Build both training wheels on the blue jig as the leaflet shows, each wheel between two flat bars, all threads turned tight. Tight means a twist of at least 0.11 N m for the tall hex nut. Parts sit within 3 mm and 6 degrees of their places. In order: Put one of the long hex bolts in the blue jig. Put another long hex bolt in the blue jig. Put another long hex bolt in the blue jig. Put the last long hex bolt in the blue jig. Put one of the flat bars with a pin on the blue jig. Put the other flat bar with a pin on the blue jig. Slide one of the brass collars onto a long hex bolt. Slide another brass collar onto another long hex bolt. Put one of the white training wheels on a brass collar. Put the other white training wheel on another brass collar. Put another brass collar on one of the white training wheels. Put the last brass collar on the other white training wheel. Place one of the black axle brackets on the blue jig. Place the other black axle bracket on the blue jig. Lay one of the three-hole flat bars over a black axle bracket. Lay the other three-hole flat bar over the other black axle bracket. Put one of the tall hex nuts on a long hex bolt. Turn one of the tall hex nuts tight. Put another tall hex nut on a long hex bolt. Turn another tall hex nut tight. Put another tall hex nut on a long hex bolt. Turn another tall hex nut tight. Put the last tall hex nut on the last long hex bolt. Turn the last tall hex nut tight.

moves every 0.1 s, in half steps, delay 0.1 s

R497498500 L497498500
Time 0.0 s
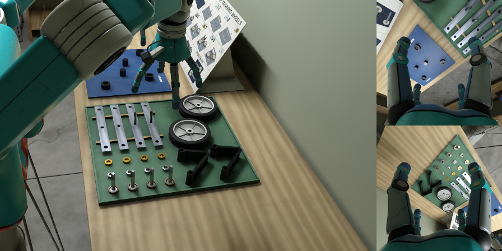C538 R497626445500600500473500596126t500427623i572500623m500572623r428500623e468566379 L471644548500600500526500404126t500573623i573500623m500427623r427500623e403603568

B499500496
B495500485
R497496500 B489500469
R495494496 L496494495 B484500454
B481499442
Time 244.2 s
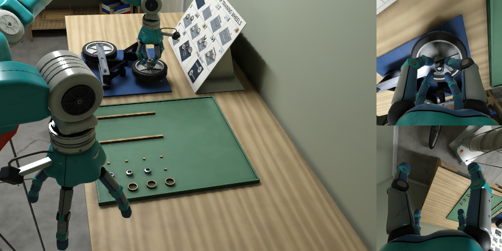C538 R466626357500600500512500599126t500427623i572500623m500572623r428500623e403569322 L479684577500600499567500426033t500523623i523500623m500477623r477500623e410610570

L500498500500386500500
L497498500500384500500
L497498500500384500500
L498496501500384500500
L500498500500384500500
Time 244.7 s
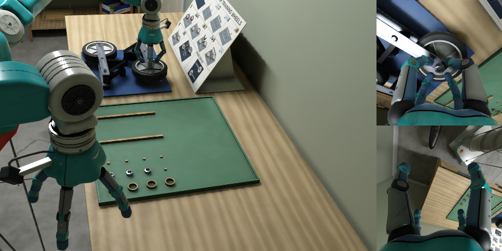C538 R466625357500600500512500599126t500427623i572500623m500572623r428500623e403569322 L479684577500600500598500522033t500523623i523500623m500477623r477500623e410610570

L500498500501384502500
L497498500501386502500
L497498500500386500500
L498498501500386500500
L498496501500384500500
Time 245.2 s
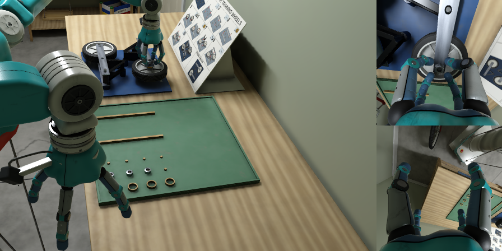C538 R466626357500600500512500599126t500427623i572500623m500572623r428500623e403569322 L479684576500600499529501596033t500523623i523500623m500477623r477500623e410610570

L500498500502384499500
L498498501502384499500t500495500i497500500m500505500r504500500
L498498501500384500500t500494500i496500500r505500500
L498496501500388500500t500494500i496500500m500506500r505500500
L499498498500404500500t500494500i496500500m500506500r505500500
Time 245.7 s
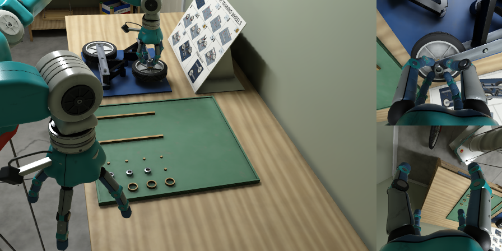C538 R466625357500600500512500599126t500427623i572500623m500572623r428500623e403569322 L479684577500600500430500571025t500519623i521500623m500480623r480500623e410610570

L499498498500424500500t500494500i496500500m500506500r505500500
L498498501500456500500t500494500i496500500m500506500r505500500
L498496501500490500500i495500500m500506500r505500500
L500496500500526500500t500500499i495500500m500501499r505500500
L500498500500558500500i495500500r505500500
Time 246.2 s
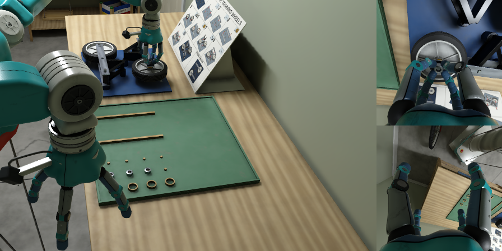C538 R466625357500600500512500599126t500427623i572500623m500572623r428500623e403569322 L479684577500600500407500536016t500514624i516500623m500484625r486500624e410610570

L498498501500586500500t500495498i498500499m500507497r503500498e503494498
L497498500500606500500t500491496i492500495m500512495r508500495
L499498498500614500500t500488495i487500492m500518492r514500492
L498498501498614501500t500487494i484500492m500519491r516500491
L498498501498614501500i486500493
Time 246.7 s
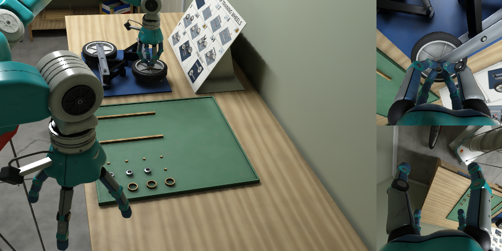C538 R466626357500600500512500599126t500427623i572500623m500572623r428500623e403569322 L479684577500600500468500595013t500512623i514500623m500486624r487500623e410609570

L497498500500616500500
L497498500500616500500m500518490
L497498500500616500500
L498498501499616498500
L498498501499616498500
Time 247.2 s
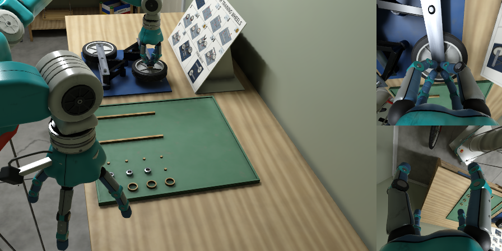C538 R466626357500600500512500599126t500427623i572500623m500572623r428500623e403569322 L479684576500600500567500574012t500512624i514500623m500487624r487500623e410610570

L498498501500614500500
L497498500500616500500
L497498500500616500500
L498498501500616500500
L498498501500614500500t500487493r514500493
